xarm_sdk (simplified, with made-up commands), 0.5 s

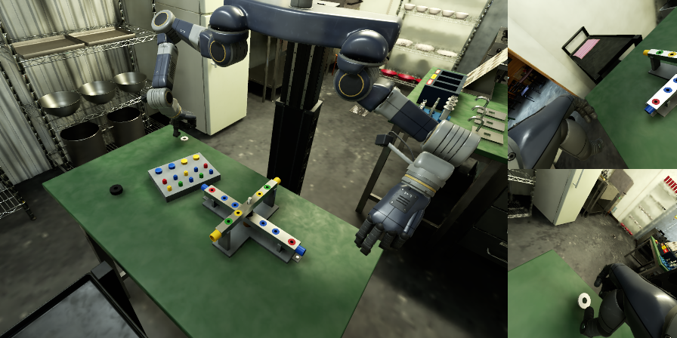R 137 -395 882, 0 0 -100, -100 -4 0, 25, tips 16 19 106, 16 75 108, 6 44 74, -10 40 66, -22 39 60. L 442 376 1059, 0 -1 -100, -94 35 -1, 37, tips 15 -21 125, 23 -72 125, 6 -73 125, -10 -40 66, -21 -39 59. Base. Camera 881 301 1527, -69 -33 -64, -48 88 6
right.set_servo_cartesian([136.6, -395.1, 882.1, 179.9, 0.0, -87.9])
right.set_gripper_position(223)
right.move_thumb(16.2, 18.9, 106.5)
right.move_index(16.2, 74.5, 108.0)
right.move_middle(6.3, 43.6, 74.2)
right.move_ring(-9.8, 40.2, 66.0)
right.move_little(-21.6, 39.3, 59.6)
left.set_servo_cartesian([441.9, 376.5, 1058.8, -179.6, -0.3, -110.3])
left.set_gripper_position(326)
left.move_thumb(14.8, -20.9, 124.5)
left.move_index(23.4, -72.4, 124.9)
left.move_middle(5.8, -72.9, 125.1)
left.move_ring(-9.9, -40.1, 65.7)
left.move_little(-21.5, -38.7, 59.5)
base.move(0.0, 0.0, 0.0)

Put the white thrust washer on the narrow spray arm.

right.set_servo_cartesian([136.7, -395.5, 849.3, 179.8, 0.1, -87.5])
right.set_gripper_position(225)
right.move_thumb(15.9, 18.5, 106.9)
right.move_index(16.0, 74.6, 108.0)
right.move_middle(6.3, 43.8, 74.7)
right.move_ring(-9.9, 40.2, 66.4)
right.move_little(-21.4, 39.3, 59.9)
left.set_servo_cartesian([442.2, 376.4, 1058.8, -179.6, -0.2, -110.3])
left.move_thumb(14.8, -20.3, 124.5)
left.move_middle(5.7, -73.0, 125.1)
left.move_ring(-9.9, -40.0, 65.4)
left.move_little(-21.2, -38.7, 59.5)
base.move(-0.1, 0.0, 0.0)
